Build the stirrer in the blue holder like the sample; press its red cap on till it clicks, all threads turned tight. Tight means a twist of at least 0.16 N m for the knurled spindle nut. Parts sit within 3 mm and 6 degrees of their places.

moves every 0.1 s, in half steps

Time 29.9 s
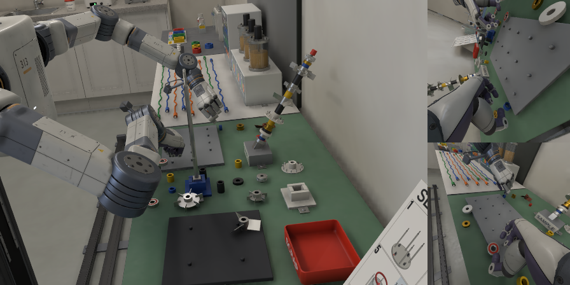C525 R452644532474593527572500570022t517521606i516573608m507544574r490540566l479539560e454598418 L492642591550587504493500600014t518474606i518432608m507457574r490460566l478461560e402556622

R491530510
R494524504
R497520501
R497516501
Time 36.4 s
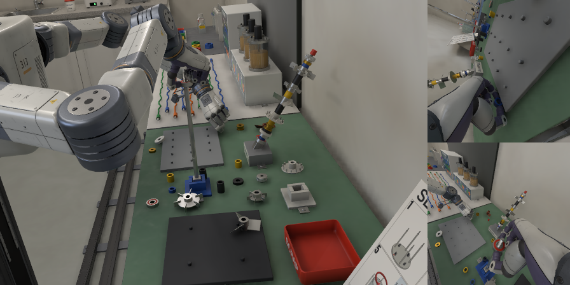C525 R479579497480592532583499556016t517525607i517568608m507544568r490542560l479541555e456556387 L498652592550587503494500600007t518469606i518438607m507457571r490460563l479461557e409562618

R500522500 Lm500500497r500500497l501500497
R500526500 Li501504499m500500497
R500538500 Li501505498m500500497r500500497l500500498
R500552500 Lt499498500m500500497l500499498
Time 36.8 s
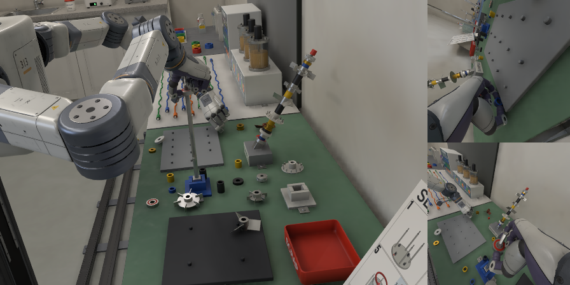C525 R479585497480593532583499556016t517525607i517568608m507544568r490542560l479541555e456559387 L498651592550587503494500600006t518469606i518439608m507457567r490460560l479461554e409562618

R500570500
R500580500 Lt499498499m500499498r500499499
R500586500e490540493
R500588500 Lr500499499l500499499
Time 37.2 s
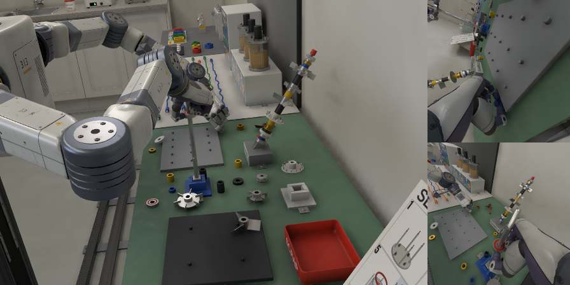C525 R478601497480592532583499556016t517525607i517568608m507544568r490542560l479541555e454567386 L498651592550587503494500600007t518469606i518439608m507456565r490460559l479460553e409562618

R500586500
R500588500
R500586500 Lr499499499
R500588500
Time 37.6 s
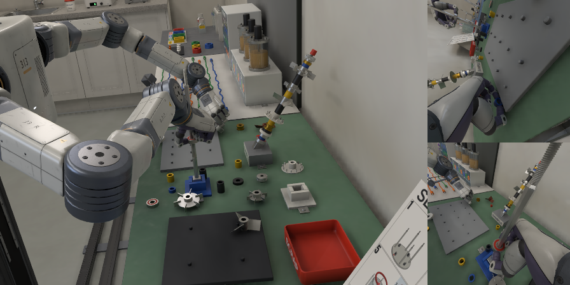C525 R478619497480592532583499556016t517525607i517568608m507544568r490542560l479541555e452576386 L498651592550587503494500600007t518469606i518439608m507456565r490459558l478459552e409562618

R500586500e488540505
R500586500e488538505
R500578500e488536505
R500570500e487534506
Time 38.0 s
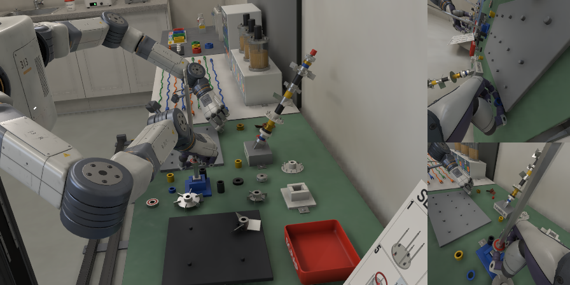C525 R478635497480592532583499556016t517525607i517568608m507544568r490542560l479541555e449584386 L498651592550587503494500600007t518469606i518439608m507456565r490458558l478459552e409562618

R500552500e490526505
R500538500e492520504
R500528500e495514503
R500522500t499501499e497510503
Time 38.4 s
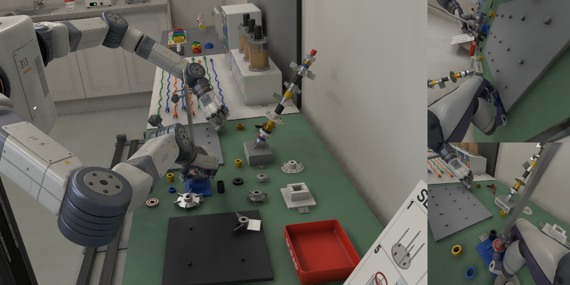C525 R478643497480593532583499556016t517525607i517568608m507544568r490542560l479541555e447588387 L498651592550587503494500600007t518469606i518439608m507456565r490458558l478459552e409562618

Rt499500500i500499500
Rt500499500i500501500
Rt500497500i500503500
Rt500496501i500504500
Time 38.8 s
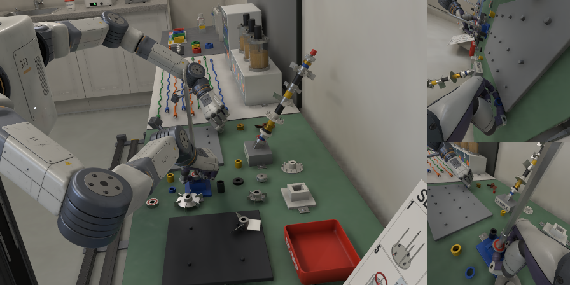C525 R478644497480593532583499556019t517523607i517570608m507544568r490542560l479541555e447589387 L498651592550587503494500600007t518469606i518439608m507456565r490458558l478459552e409562618

Rt500497500
Rt500499500m500500502r500500502l500500502
R500500500m500500504
Rm500500505
Rr500500502l500500502
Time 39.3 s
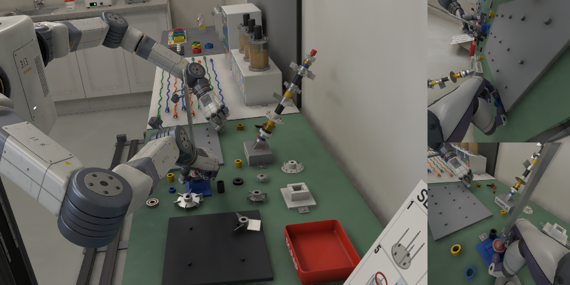C525 R478643497480593532583499556022t517521607i517572608m507544571r490542562l478541556e447589387 L498651592550587503494500600007t518469606i518439608m507456565r490458558l478459552e409562618

Rm500500503r500500502
Rr500500502
Rr500500502l500499501
Rr500499501
R503496497r500499501 L500496500t499497498i501507497m500500499r500499499l500500499
R507488490r500499501l501500501 L500488500t499496498
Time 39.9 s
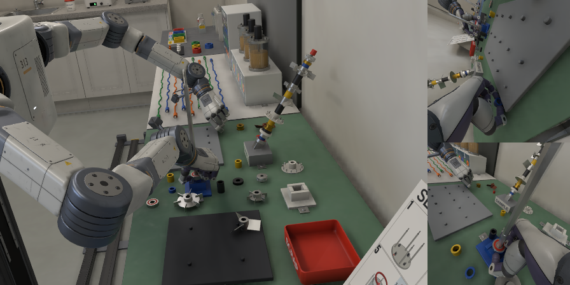C525 R478643497480593532583499556022t517521607i517572608m507544574r490541565l478540559e447588387 L498651592550587503494500600006t518469606i518439608m507456565r490458557l478459552e409562618

R516478478l501500501 L500478500499500502500t500496498m500499498l500499499
R521472467 L501470498498500506500r500499499
R524468453 L502460494496498513500
R522460440500502500500 L502450486494494519500
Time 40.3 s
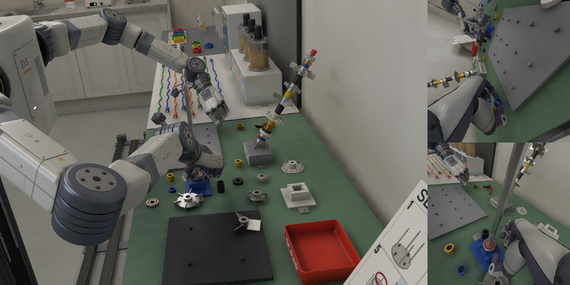C525 R482638491480593532583499556022t517521607i517572608m507544574r490540566l479539559e446584383 L498646592546589502494501600007t517469606i518439608m507455563r490457556l478458551e409559619

R512454424502502501500 L504440470492492525500
R499446411503504503500 L501434450490492530500
R489446404e445444421 L499430437490492532500e521464486
R486444401503504503500 L500430429488490536500
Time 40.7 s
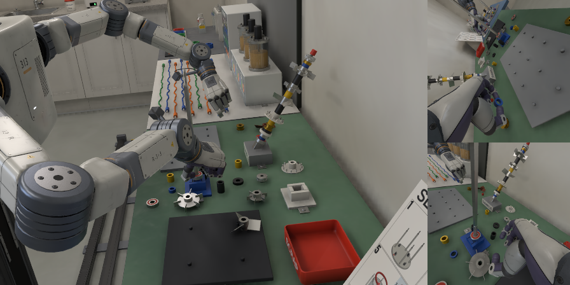C525 R483628474480592534584499554022t517521607i517572608m507544574r490540566l479539559e438575369 L497634583529596498488505599007t517469606i518439608m507455563r490457556l478458551e413551617

R485446403503504503500 L501432427486490536500
R486446405503504503500 L501434427486490536500e534476479
R487444403501504503500 L499432424488490536500e532480479
R486444401503504503500 L499434424488490538500e536476474
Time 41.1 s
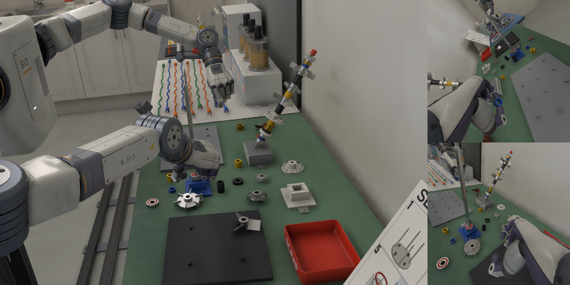C525 R480617455480591536586499551022t517521607i517572608m507544574r490540566l479539559e424565356 L496620568505599491479510597007t517469606i518439608m507455563r490457556l478458551e419546613

R486446405 L499434426488490538500
R489448410503502503500 L501434427486488536500
R488454420501502504500 L501434427488488536500
R490462434501504504500 L501436427488490536500
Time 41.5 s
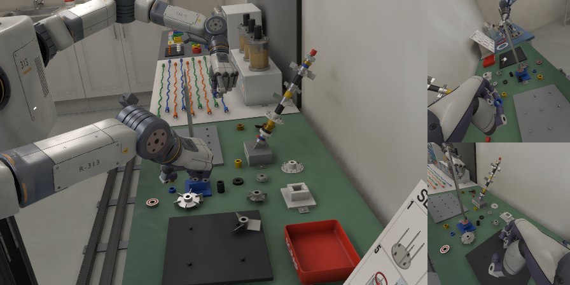C525 R477607437479590539587499550022t517521607i517572608m507544574r490540566l479539559e408559348 L495607553481597482469511594007t517469606i518439608m507455563r490457556l478458551e426540607

R492470447501502503500 L501434427486490537500
R496480461 L501436427486490536500
R497488476502500501500 L501436427486490536500
L499438426488490536500
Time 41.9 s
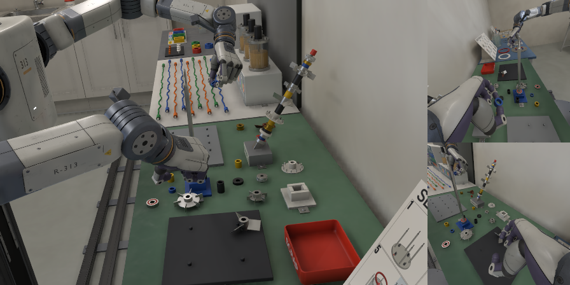C525 R476602429478589540587499549022t517521607i517572608m507544574r490540566l479539559e401556346 L494594538459587472460510591007t517469606i518439608m507455563r490457556l478458551e433536600

L498438428488490536500
L499438426488490536500
L499438426486490536500
R500500500 L497438425486490537500
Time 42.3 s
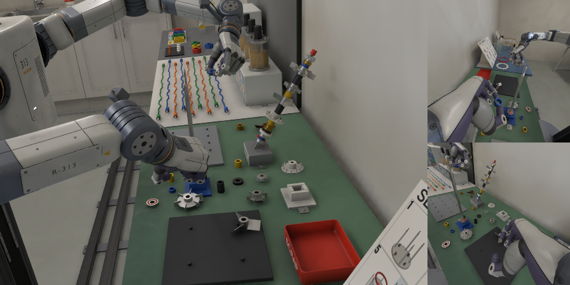C525 R476602429478589540587500549022t517521607i517572608m507544574r490540566l479539559e401556346 L493581523442572463452506587007t517469606i518439608m507455563r490457556l478458551e438534593

L496440429488490536500e519484468
L495442431489490534500e516484471
L487454437491492529500e507480479
L476466444492494518500e499478489
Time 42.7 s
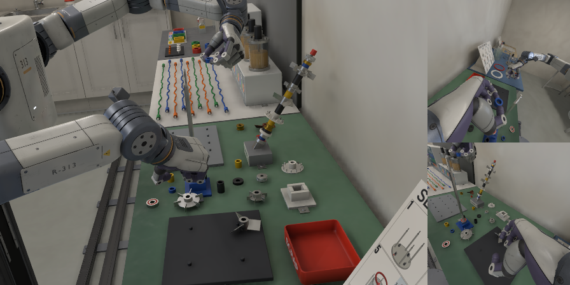C525 R476602429478589540587500549022t517521607i517572608m507544574r490540566l479539559e401556346 L491569508430554454445501584007t517469606i518439608m507455563r490457556l478458551e442531587

L471480459497496510500
L471490472499498504500
L480496485
L490500493
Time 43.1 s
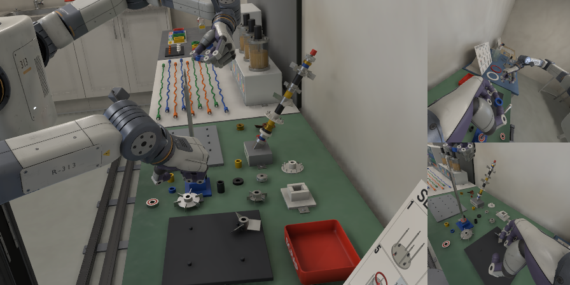C525 R476602429478589540587500549022t517521607i517572608m507544574r490540566l479539559e401556346 L486566502428550452444500583007t517469606i518439608m507455563r490457556l478458551e440528588

hold
hold
hold
L490500493498500499500
L476500484
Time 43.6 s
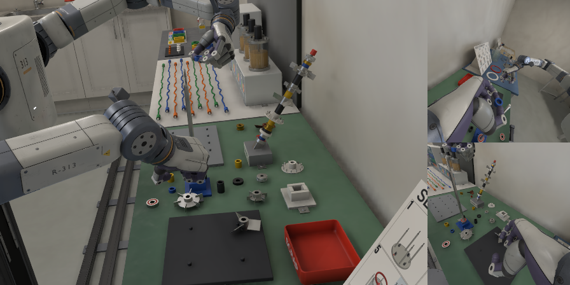C525 R476602429478589540587500549022t517521607i517572608m507544574r490540566l479539559e401556346 L485566501428550451444500583007t517469606i518439608m507455563r490457556l478458551e440528588

L466500476497500497500
L466500476497500497500
L471504480
L478508484498500499500
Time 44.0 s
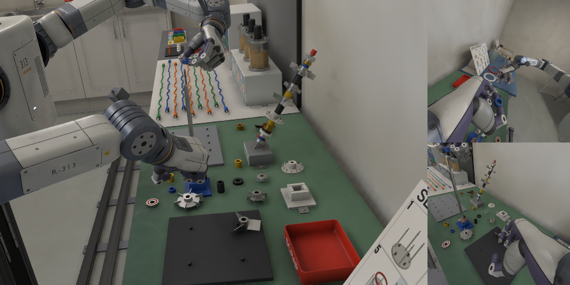C525 R476602429478589540587500549022t517521607i517572608m507544574r490540566l479539559e401556346 L479566497429550450444503583007t517469606i518439608m507455563r490457556l478458551e438527590

L486512491498500499500
L495514496
L498514499
L500516500
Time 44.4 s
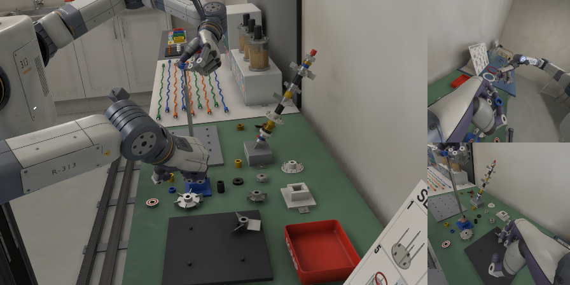C525 R476602429478589540587500549022t517521607i517572608m507544574r490540566l479539559e401556346 L477568495429550450444503583007t517469606i518439608m507455563r490457556l478458551e438528591

L500522500
L500528500
L500536500
L500540500
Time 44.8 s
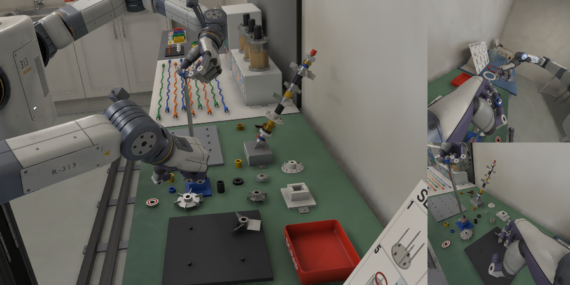C525 R476602429478589540587500549022t517521607i517572608m507544574r490540566l479539559e401556346 L477574495429550450444503583007t517469606i518439608m507455563r490457556l478458551e439531591

L500534500
L500526500
L500522500501500498500
L500522500503500497500
